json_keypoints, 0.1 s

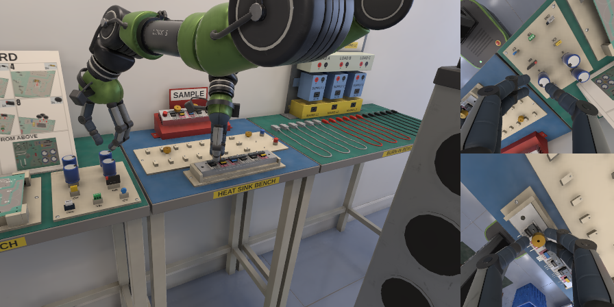R 390 115 57, 1 1 -100, 87 -50 1, 24, tips 0 -21 146, 12 20 147, -12 20 147. L 432 365 112, 0 0 -100, 70 71 0, 24, tips 0 21 146, 12 -20 147, -12 -20 146. Base. Camera -219 439 392, 77 -46 -43, -48 -87 7
{"right": {"points": [388.9, 113.5, 177.4, 371.4, 125.4, 57.2, 409.5, 103.6, 57.5], "thumb": [0.0, -21.2, 145.6], "index": [11.5, 19.7, 146.8], "middle": [-11.5, 19.7, 146.9]}, "left": {"points": [431.9, 365.6, 232.4, 447.5, 380.6, 112.3, 416.7, 349.5, 112.4], "thumb": [0.0, 21.1, 145.6], "index": [11.5, -19.7, 146.7], "middle": [-11.5, -19.9, 146.4]}, "base": [0.0, 0.0, 0.000]}

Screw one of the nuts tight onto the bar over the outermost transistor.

{"right": {"points": [389.5, 112.9, 178.1, 368.0, 114.7, 58.0, 411.9, 111.8, 58.1], "thumb": [0.0, -21.5, 145.6], "index": [11.5, 19.1, 146.8], "middle": [-11.5, 19.7, 146.8]}, "left": {"points": [431.8, 365.6, 232.4, 447.4, 380.5, 112.4, 416.7, 349.5, 112.5], "thumb": [0.0, 21.1, 145.5], "index": [11.5, -19.8, 146.6], "middle": [-11.5, -20.0, 146.3]}}
